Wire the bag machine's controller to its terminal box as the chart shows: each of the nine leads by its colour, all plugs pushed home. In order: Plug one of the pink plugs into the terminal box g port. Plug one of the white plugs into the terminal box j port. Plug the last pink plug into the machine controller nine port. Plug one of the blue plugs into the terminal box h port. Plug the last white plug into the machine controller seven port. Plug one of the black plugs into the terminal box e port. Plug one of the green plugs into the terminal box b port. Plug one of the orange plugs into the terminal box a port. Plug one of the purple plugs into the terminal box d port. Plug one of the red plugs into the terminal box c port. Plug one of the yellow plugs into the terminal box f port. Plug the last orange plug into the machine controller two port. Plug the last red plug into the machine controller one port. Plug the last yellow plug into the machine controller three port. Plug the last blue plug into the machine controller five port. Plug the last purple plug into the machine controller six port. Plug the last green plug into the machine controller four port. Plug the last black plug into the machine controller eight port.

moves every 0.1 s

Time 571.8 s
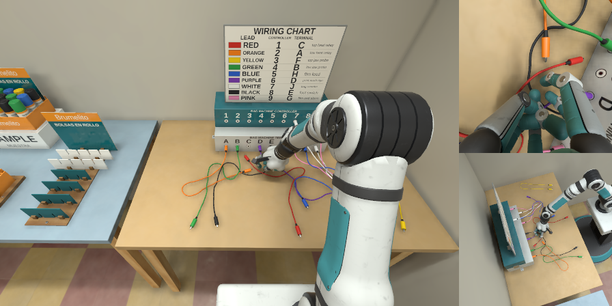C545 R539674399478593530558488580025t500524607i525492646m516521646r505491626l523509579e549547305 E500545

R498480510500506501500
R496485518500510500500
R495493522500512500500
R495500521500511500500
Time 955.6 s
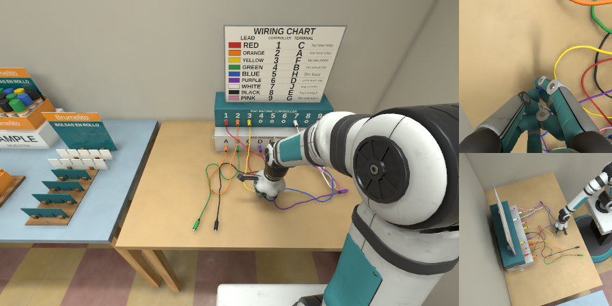C545 R532669361496599513585496553020t500525607i515490650m507515650r504489624l524509579e543536281 E500545

R498502508501506500500
hold
hold
hold
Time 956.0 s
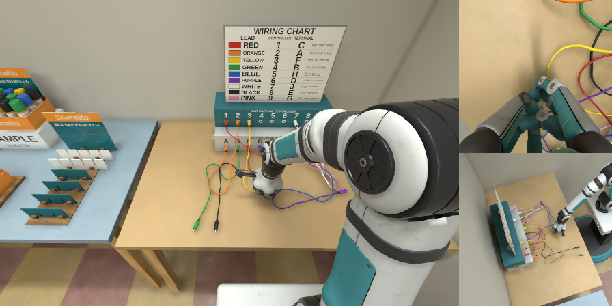C545 R531670364497599514587496548019t500525605i515490650m507514650r504489625l523510579e543537283 E500545

hold
hold
hold
R501499499500501500500
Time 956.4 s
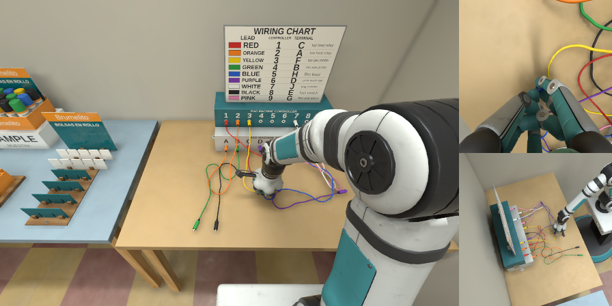C545 R531670364497599514587496548019t500525606i515490650m507514650r504489625l523510579e543537283 E500545

R501499500
R503497506501500500500
R505495514
R507495520501499500500
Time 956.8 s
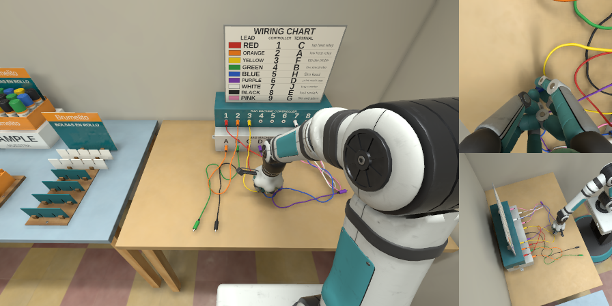C545 R532669367497599514588495548019t500525605i516490650m507514650r504489625l523510579e543537284 E500545

R507495523
R507497523501498501500
R507498523501497501500
R508500523501496500500
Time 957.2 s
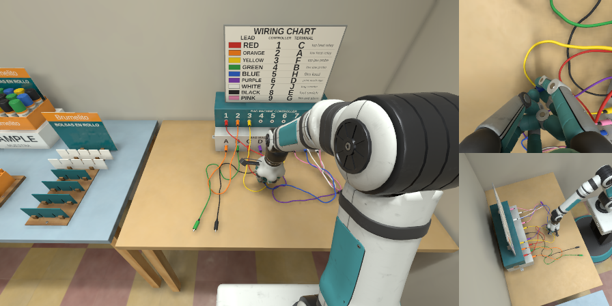C545 R535668377496599515586496551019t500525605i516490651m507514650r504489625l523510579e543539291 E500545

R508501523501495500500
R507502521500495500500
R506502518500496500500
R504501511501497500500
